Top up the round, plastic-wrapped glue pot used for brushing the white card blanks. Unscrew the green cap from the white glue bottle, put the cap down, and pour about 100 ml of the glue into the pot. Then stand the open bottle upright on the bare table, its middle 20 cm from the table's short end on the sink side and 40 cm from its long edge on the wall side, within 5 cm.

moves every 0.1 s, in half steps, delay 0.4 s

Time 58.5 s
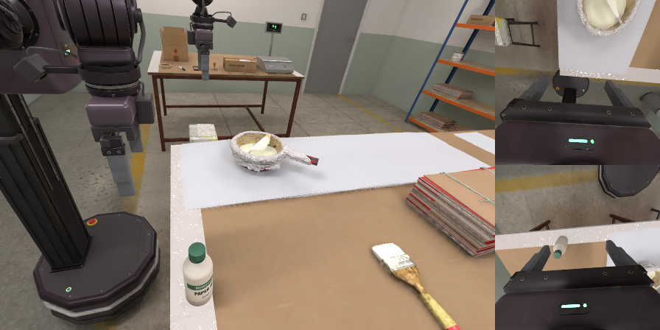C534 R457560328500600500475500597110e384472319 L468550448500600500525500403110e393460482

R496498502 L496498502
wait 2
R496498502500496500500 L497500499500500500460
R496498502500478500500 L497504490497498499460
R498498501500454500500 L496508480495496498460
R498498501499430498500 L497514465492494498500
R496498500499412498500 L496520452490490499500
R496498502500404500500 L497522445489490497500
R496498502500404500500e509490511 L497522445489490497500
R496498502500404500500 L497522445487490498500
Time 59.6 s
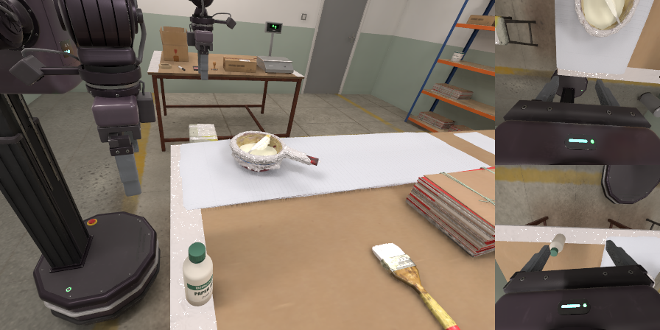C534 R458560328500600500451500587110e384470321 L468551445500600498528498404070e395462483

R496498502500402500500e506498503 L496522443487490498500
R496498502500402500500e506502499 L496522443488488500500
R498496501500404500500e505504497 L497522445488488500500
R498498501500404500500 L495522446487490498500
R496500502499410498500e504502500 L494520448487492498500
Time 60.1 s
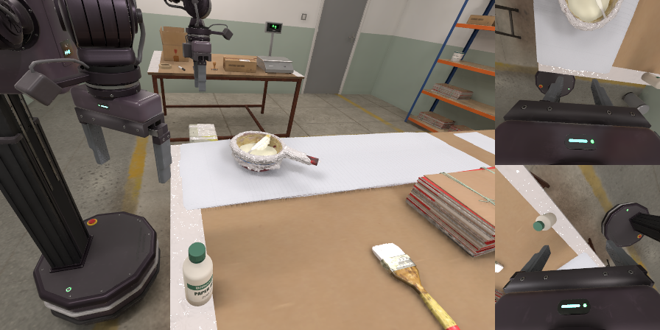C534 R457560328500600500401500513110e384467324 L468558429503599487537487408055e400467482

R497504499497442495500e496516484 L497514461490494499500
R501512497496476489500 L497508474495494498500
R504526495494490481500 L496504489
R506536494492490473500 L496500497
R509538495490488469500
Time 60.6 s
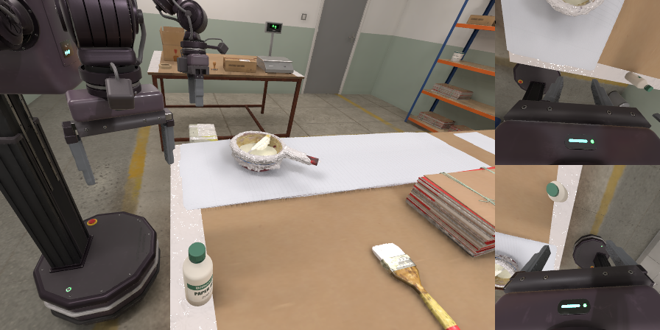C534 R458561328501600499427500432110e383468322 L468564414505597477545477414055e405474480

R509536495489488467500
R508536493489488467500
R510536492487488468500
R510536492485490469500
R508534493486490471500
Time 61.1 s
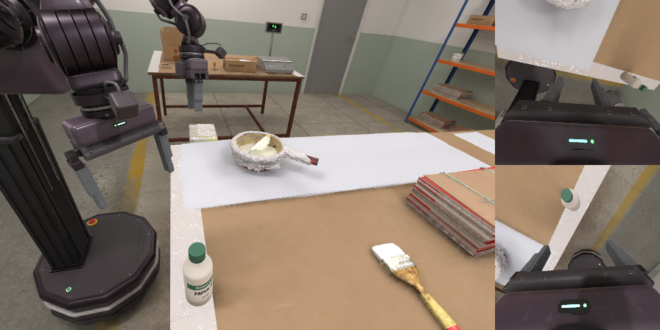C534 R460570326523597494437510423110e374473317 L468565411506597476547476415055e406474480

R508532493485488469500
R508532493485488469500
R510532492485490469500
R508532493484490470500e526522486
R507532492482492471500e536528482
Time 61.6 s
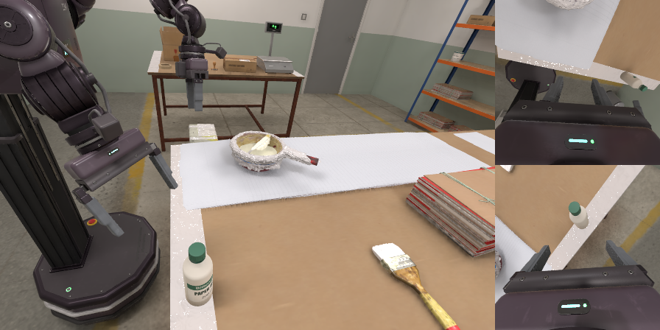C534 R463580324552585486451516415110e369477315 L468565411506597476547476415055e406475480

R509532491481492469500
R507530492481492469500
R506528490481492469500
R507526492481494469500
R507526492481494469500
